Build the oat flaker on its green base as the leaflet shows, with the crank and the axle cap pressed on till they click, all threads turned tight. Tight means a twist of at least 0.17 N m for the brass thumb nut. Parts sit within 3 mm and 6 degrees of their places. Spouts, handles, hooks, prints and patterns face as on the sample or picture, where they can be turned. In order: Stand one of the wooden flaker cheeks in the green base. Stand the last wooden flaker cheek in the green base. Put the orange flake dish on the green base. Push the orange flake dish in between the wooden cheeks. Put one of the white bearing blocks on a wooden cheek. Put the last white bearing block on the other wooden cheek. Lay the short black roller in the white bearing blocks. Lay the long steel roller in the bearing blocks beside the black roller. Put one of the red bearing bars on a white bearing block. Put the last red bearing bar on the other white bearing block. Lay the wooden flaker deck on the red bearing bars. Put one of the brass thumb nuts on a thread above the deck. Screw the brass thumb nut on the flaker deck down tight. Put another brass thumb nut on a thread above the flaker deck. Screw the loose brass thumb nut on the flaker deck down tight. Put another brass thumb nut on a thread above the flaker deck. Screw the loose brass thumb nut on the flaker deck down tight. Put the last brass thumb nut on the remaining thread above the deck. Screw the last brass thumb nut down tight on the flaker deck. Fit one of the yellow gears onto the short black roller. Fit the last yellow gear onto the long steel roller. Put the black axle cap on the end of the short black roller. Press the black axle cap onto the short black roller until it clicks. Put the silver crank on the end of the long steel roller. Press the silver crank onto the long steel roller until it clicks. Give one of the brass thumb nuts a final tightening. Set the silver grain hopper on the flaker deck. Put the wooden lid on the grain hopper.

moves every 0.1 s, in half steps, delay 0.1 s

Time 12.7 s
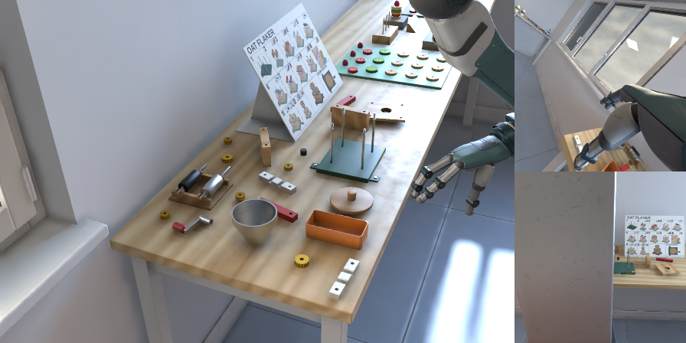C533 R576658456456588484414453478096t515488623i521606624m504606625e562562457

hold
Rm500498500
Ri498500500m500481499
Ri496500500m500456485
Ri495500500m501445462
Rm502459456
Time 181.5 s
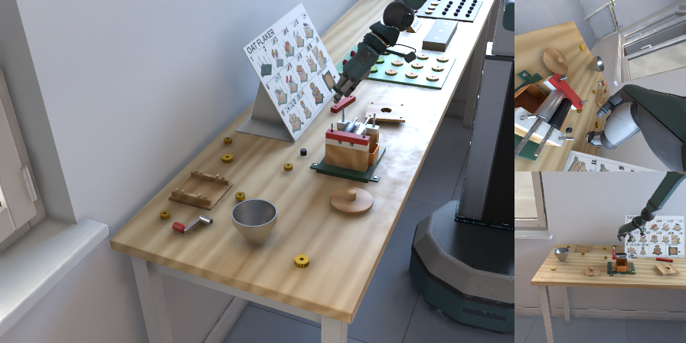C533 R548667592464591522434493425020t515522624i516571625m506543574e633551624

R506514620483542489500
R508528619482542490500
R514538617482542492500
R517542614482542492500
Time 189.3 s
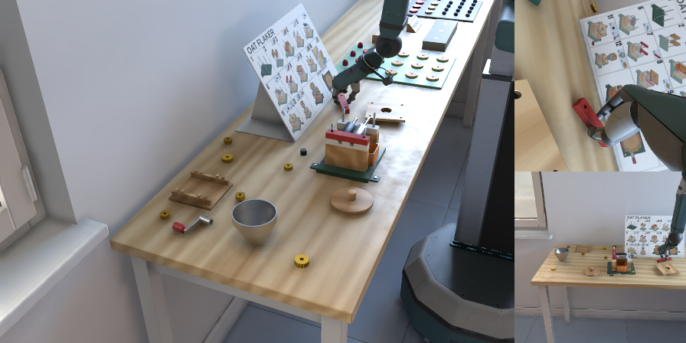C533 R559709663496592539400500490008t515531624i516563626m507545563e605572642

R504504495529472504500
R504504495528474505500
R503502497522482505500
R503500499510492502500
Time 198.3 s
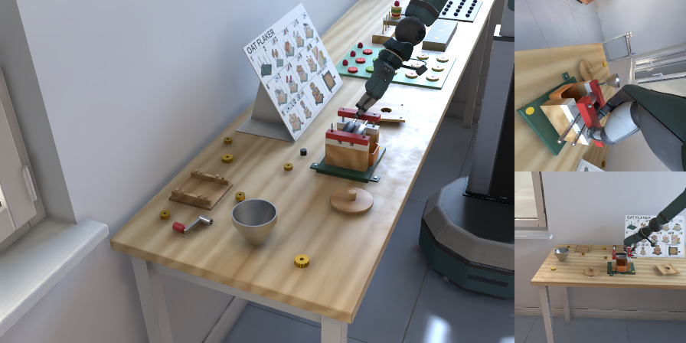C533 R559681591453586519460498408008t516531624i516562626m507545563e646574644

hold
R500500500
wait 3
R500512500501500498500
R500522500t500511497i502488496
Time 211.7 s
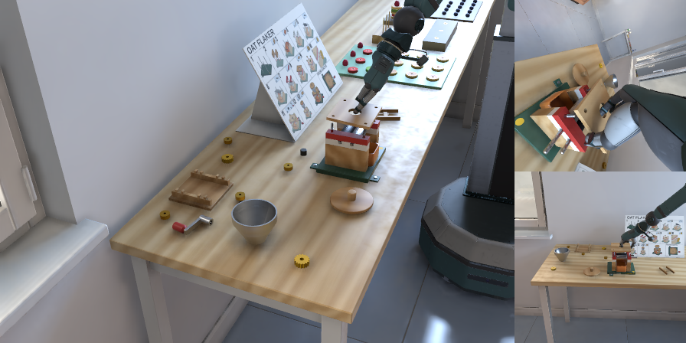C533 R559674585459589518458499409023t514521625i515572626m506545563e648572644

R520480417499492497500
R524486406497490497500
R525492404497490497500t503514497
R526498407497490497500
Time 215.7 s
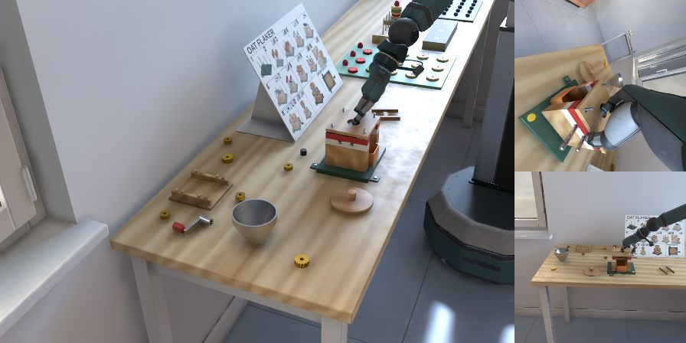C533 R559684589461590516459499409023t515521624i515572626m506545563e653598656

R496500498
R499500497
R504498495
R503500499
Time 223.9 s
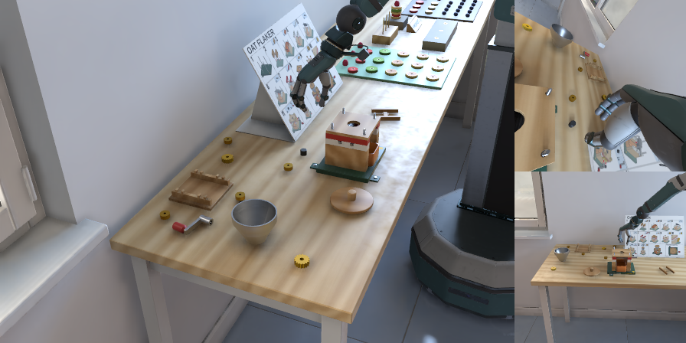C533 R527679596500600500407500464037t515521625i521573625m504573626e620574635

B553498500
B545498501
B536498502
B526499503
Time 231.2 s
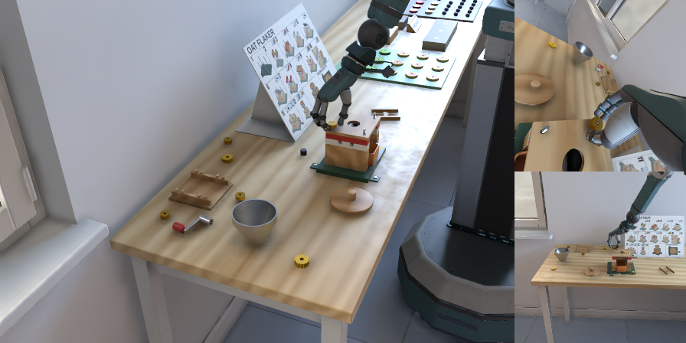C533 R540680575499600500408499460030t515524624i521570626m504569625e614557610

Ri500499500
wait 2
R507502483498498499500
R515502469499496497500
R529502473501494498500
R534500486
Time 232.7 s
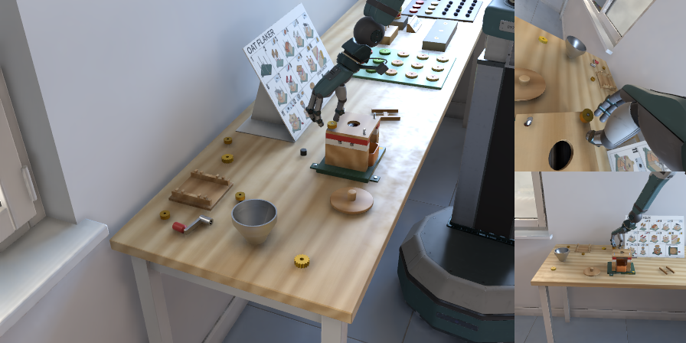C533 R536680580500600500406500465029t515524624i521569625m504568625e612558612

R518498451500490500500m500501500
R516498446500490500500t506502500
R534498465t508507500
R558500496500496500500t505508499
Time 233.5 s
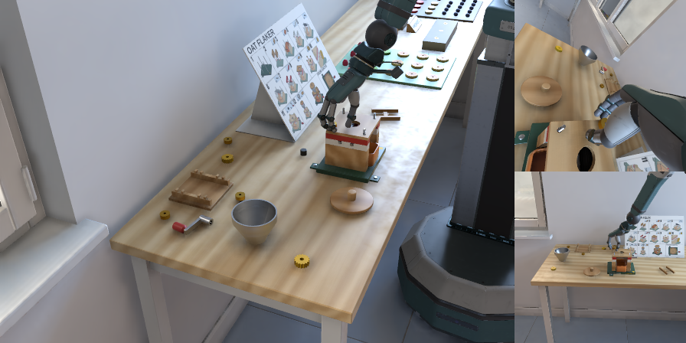C533 R544680574499600500409499459031t516525624i521568625m505575627e615555609

R466500535500508500500m500494499
R450500496i498493499m500499500
R469502465500496500500i499498500
R506502455500492500500
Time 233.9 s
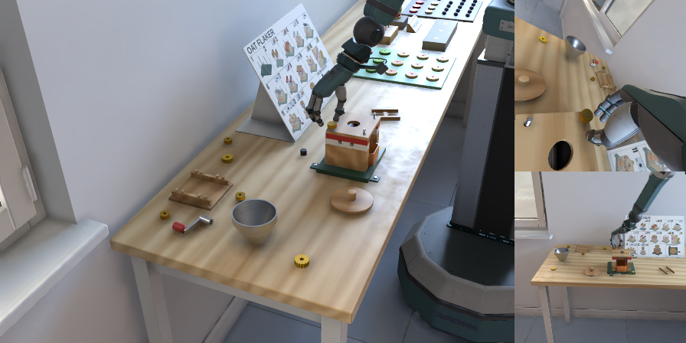C533 R536680580500600500406500465028t515525625i521569625m504568625e612558613

R518498451500490500500
R515498448500490500500t506502500
R534500465499492502500t507506499
R558500496t505508499
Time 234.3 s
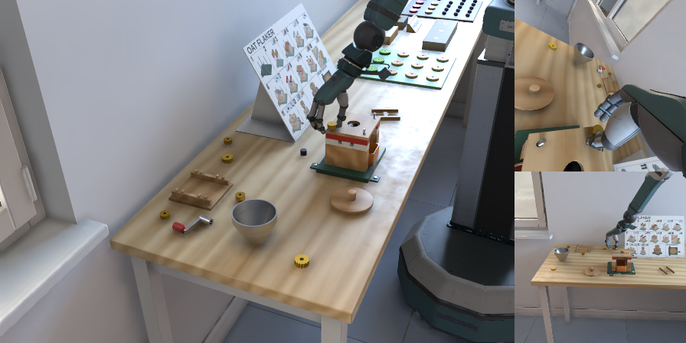C533 R538681570500600500409500459034t513519625i521568625m504568625e613559608

R534498532500504500500t501502500
R492498551500510500500t499500500
R476502562501512498500
R481502566501512498500m499493498
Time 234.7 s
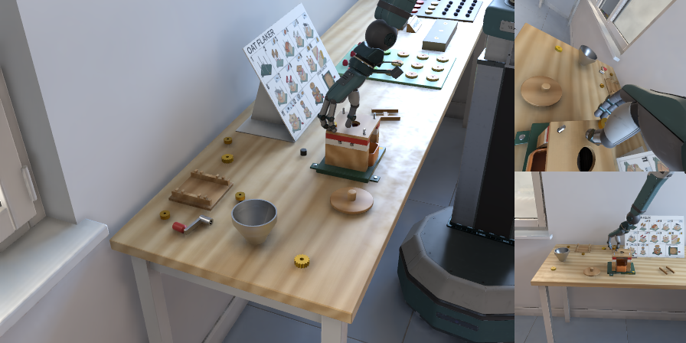C533 R544680573499600500409499460031t516526624i521568625m505575627e615556609

R466500535
R448500495i500493499m500499500
R468502467500496500500
R506502455500492500500i501500500
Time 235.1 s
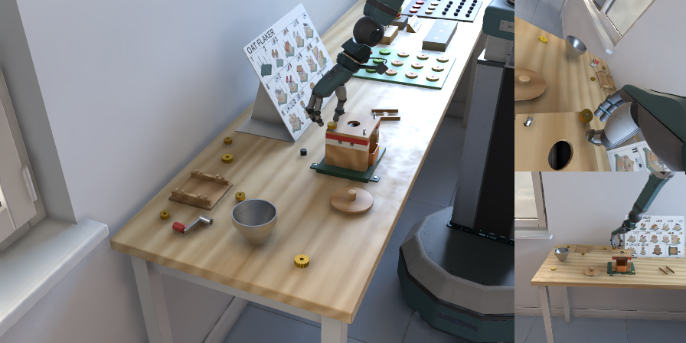C533 R536680580500600500406500465028t515525624i521569625m504568625e612558613

R518498451499490502500i500501500
R515498448499490502500
R534500465500492500500t508506500
R558500496t505508500
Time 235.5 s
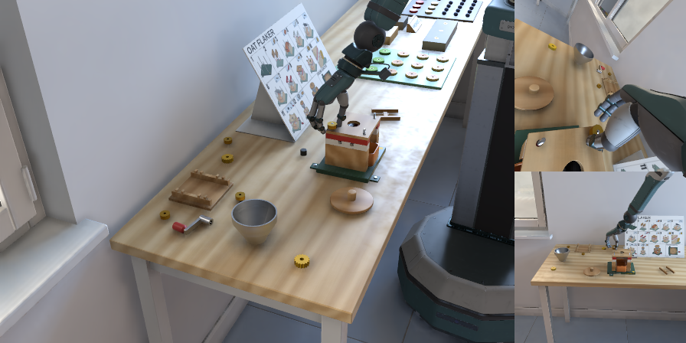C533 R538681571500600500409500459035t512519625i521569625m504569625e613559608

R534498532498504499500t501503500
R492498551500510500500t499500500
R476502562500512500500
R479504565500512500500m499493498
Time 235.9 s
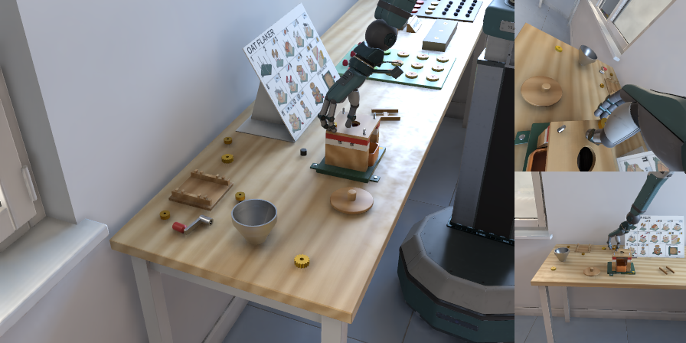C533 R543680575500600500408500460032t516526624i521570625m505575627e614555611

R466500535501508498500i499495500m500495499
R450500496i499492499m500499500
R468502467500496500500i500498500
R505502458500492500500m500501500
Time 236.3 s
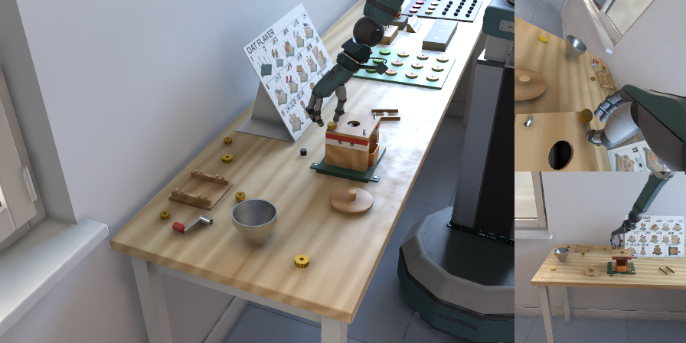C533 R536680580500600500406500465028t516525624i521569626m504568625e612558613

R517496475
R509498489
Rt506503500
Rt506504500
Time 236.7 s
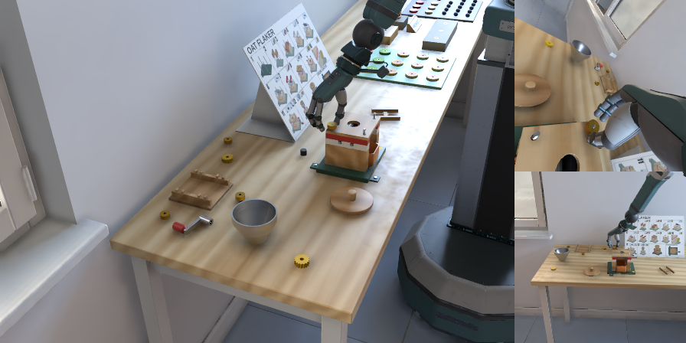C533 R538681575500600500408500461032t511522625i521568626m504569625e612558610

Rt506506500
R499500493499500502500t506507499
R498500473499496502500t505507499
R505500458500492500500t505509499
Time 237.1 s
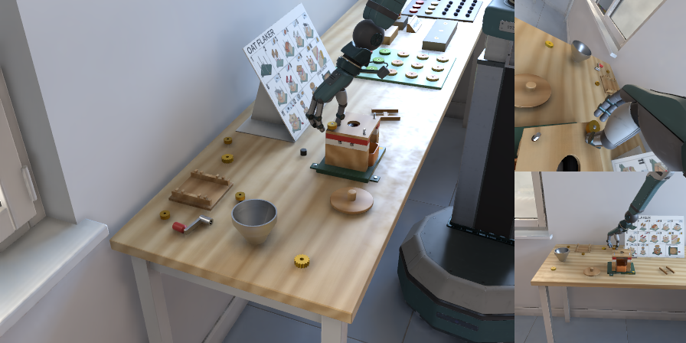C533 R538681574500600500408500461033t514521625i521568626m504569625e612559610

R533498473500492500500t503510498
R560500502t500505499
R535498530499504502500t497498500
R491498548500510500500t497496501
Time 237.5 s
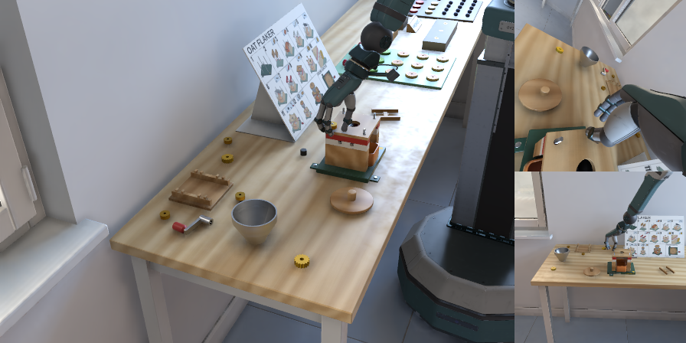C533 R544681570500600500410500457025t519529624i521568626m504569625e615556607

R474502561501512498500
R479502565501512498500m499493498
R466500535500508500500t499499500m499495499
R450500496i499493499m500499500
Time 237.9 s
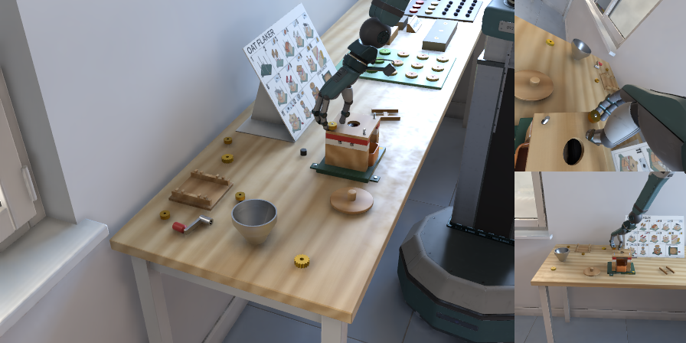C533 R541680580500600500407500464032t516525625i522575627m504570625e614555612

R470502468500496500500
R505502457500492500500i500500499
R517498451500490500500
R516498446500490500500t505502500i500501500
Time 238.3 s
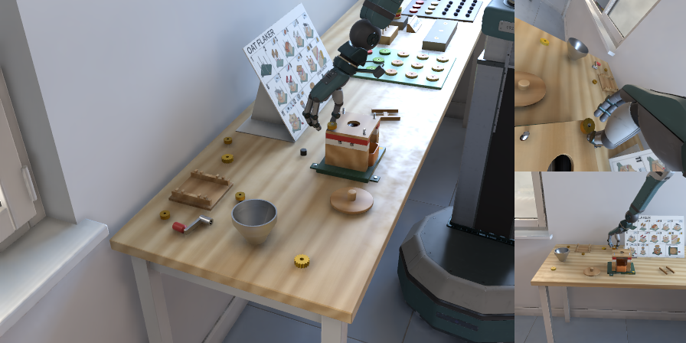C533 R536681576500600500407500462030t511523624i521568625m504568625e612559611

R536500465499492502500t507506500
R558500496t505508499
R532498531500504500500t501502500
R492498551500510500500
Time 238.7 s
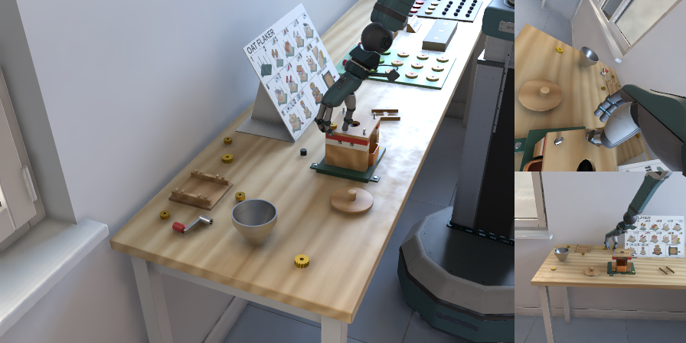C533 R544681569500600500410500457029t516525624i521569625m504569625e615556607

R476502562501512498500t499499500
R481502566501512498500m499493498
R465500537m499494498
R446502499i498492499m500499500
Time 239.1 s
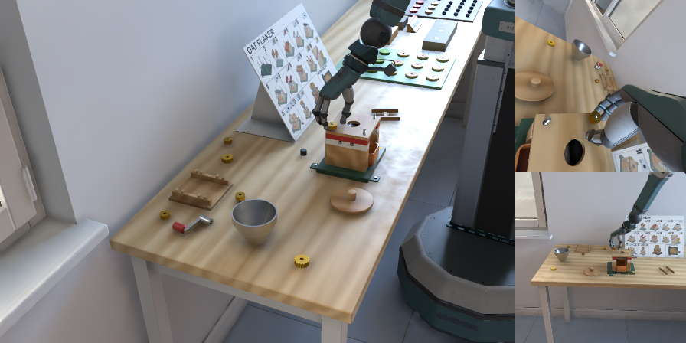C533 R542680580500600500407500463033t516525624i522576626m504570625e614555612

R468502467500498500500
R506500455500492500500i500499500
R518498451500490500500
R513498449499490502500t505503500
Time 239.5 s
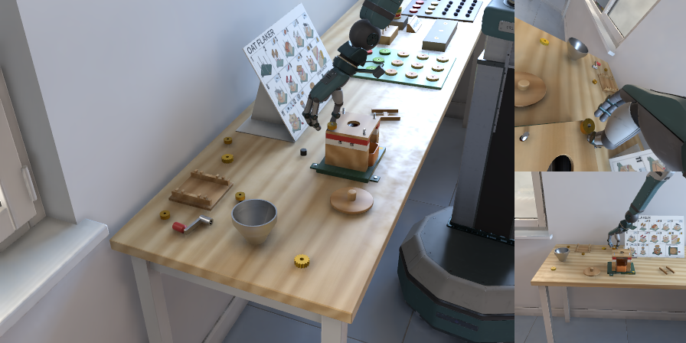C533 R536681576500600500407500462031t511522624i521568625m504569625e612559611

R518500467t508507500
R530500495502496501500t505509499
R524498515508484506500t501503500
R507500514519472512500t499500500
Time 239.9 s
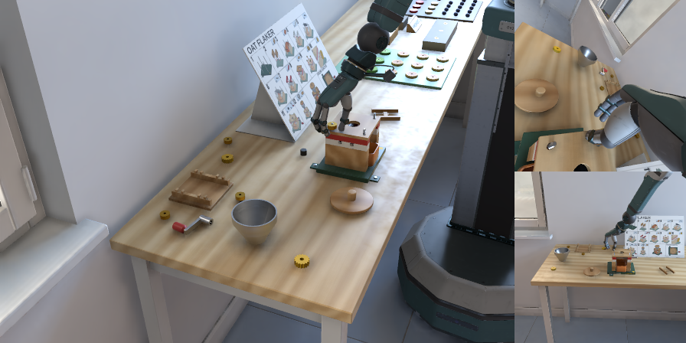C533 R541681569500600501410500457028t516525624i521568625m504569625e614558608

R495502511523464516500
R495504511525462517500
R496502514524466515500t499499500
R497502512521470513500
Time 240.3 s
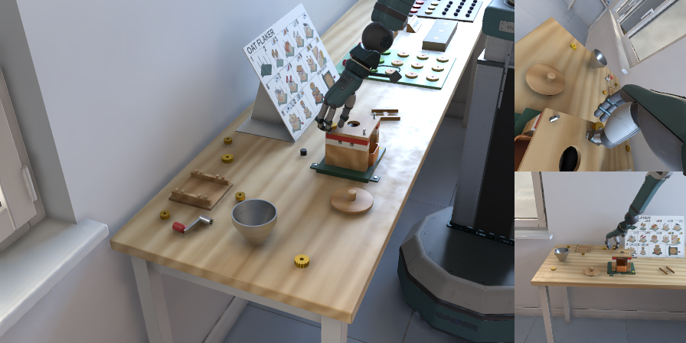C533 R541681573487598515423499436028t516526624i521568625m504569625e614557608

R498502506512482507500
hold
hold
R500500500500500500500t500505500i500495500m500495500
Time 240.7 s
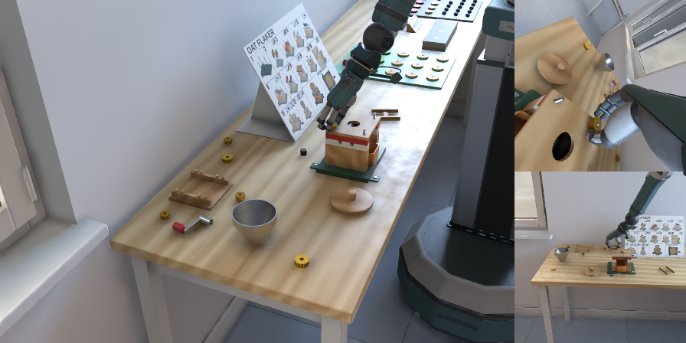C533 R540681575479595522432502426028t515525624i521568625m504569625e614557608

hold
Rt500505500i500495500m500495500
Rt501500500i500495500m500495500
Rt500499500i500499500m500495500
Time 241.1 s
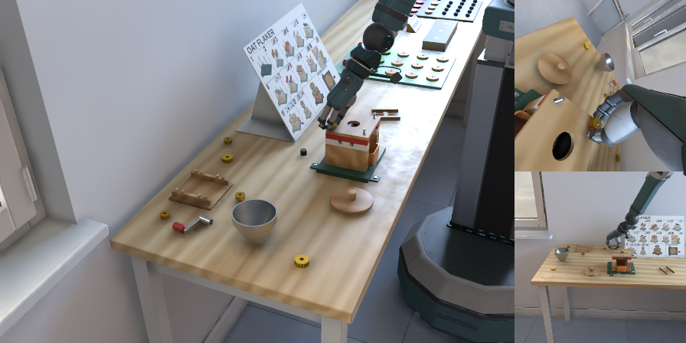C533 R540681575479595522432502426020t515528625i521564626m504563625e614557608

Rm500495500
Rt501508498i500494498m500498499
Rt502524493i499484495m500494497
Rt503531488i499479492m500491495
hold
Ri499479492m501490496
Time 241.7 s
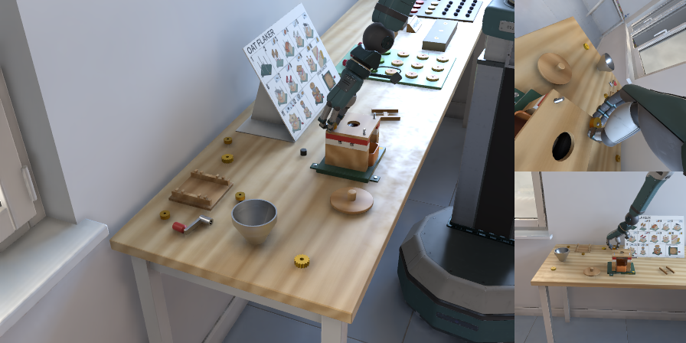C533 R540681575479595522432502426015t514530624i522562625m504560625e614557608

hold
Rt505531487i498478491m501490495
R500500500t505535484i497476489m500488494
Rt506538482i496474488m500487494
Rt506540480i497472487m500487494
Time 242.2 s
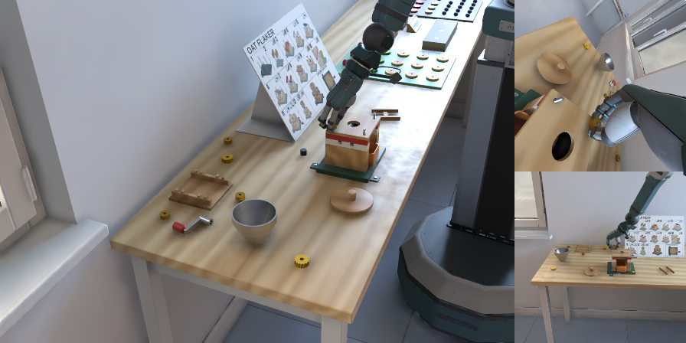C533 R540681575479595522432502426015t514530624i521561625m504559625e614557608

Rt507536483i499474489m501488495
Rt507540480i498472487m501487494
Rt506534485i497476490m501489495
Rt505533486i497477490m501490495
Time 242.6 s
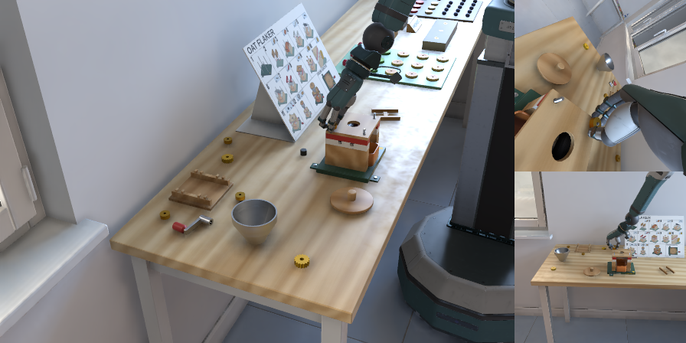C533 R540681575478595522432502426014t514530624i523561626m503559625e614557608

R500500500500502500500t506537482i494475488m502489494
R500502500496508494500t506541479i489478488m501488494
R499502502493514491500
R494500504489520489500i493477488m501486493
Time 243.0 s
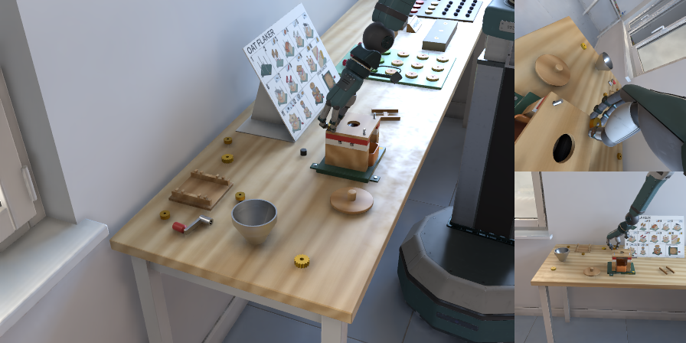C533 R540681575481596520429501429013t513531624i525557625m503560625e614557608

R491500507488522488500t510540480
R491500507488524488500
R491500507487524490500
R490498509487526490500t512540479m502484492
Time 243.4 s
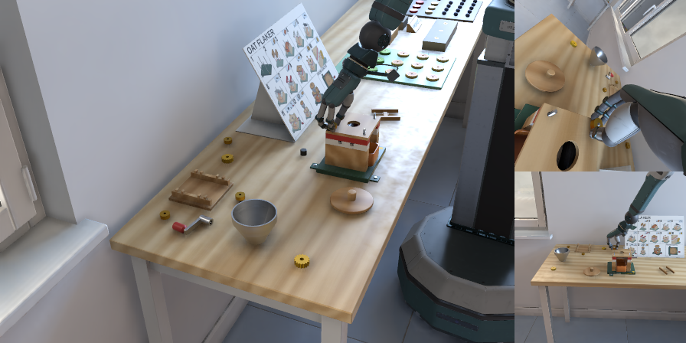C533 R541681574492599513419501441013t511531624i524556624m503561625e614557609

R490498509487526490500
R491500511486526492500
R490498513485526494500t503536481m500482491
R492498514485526494500
